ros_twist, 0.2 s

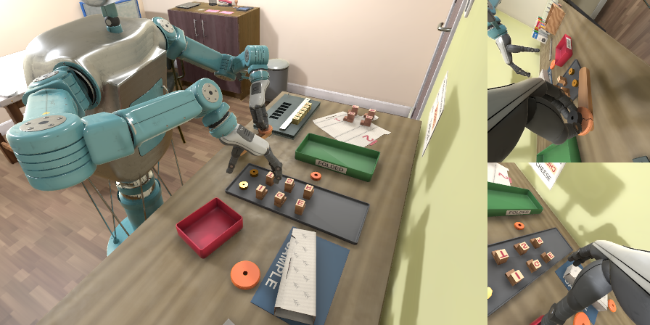R 532 -198 155, 0 0 -100, 100 0 0, 96, tips 15 -12 123, 24 105 124, 6 106 125. L 498 121 103, 35 0 -94, 1 100 0, 18, tips 16 -32 123, 24 -65 125, 7 -63 124. Base. Camera 658 -720 623, -21 75 -63, 97 25 -3

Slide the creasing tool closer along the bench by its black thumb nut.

right_twist: {linear: {x: 0.000, y: 0.000, z: 0.000}, angular: {x: 0.00, y: 0.00, z: 0.00}}
right_gripper: {position: 0.096}
right_thumb: {thumb_x: 0.000, thumb_y: 0.000, thumb_z: 0.000}
right_index: {index_x: 0.000, index_y: 0.000, index_z: 0.000}
right_middle: {middle_x: 0.000, middle_y: 0.000, middle_z: 0.000}
left_twist: {linear: {x: 0.000, y: 0.008, z: -0.113}, angular: {x: 0.01, y: 0.00, z: -0.13}}
left_gripper: {position: 0.002}
left_thumb: {thumb_x: 0.000, thumb_y: 0.000, thumb_z: 0.000}
left_index: {index_x: 0.000, index_y: 0.000, index_z: 0.000}
left_middle: {middle_x: 0.000, middle_y: 0.000, middle_z: 0.000}
cmd_vel: {linear: {x: 0.000, y: 0.000}, angular: {z: 0.00}}
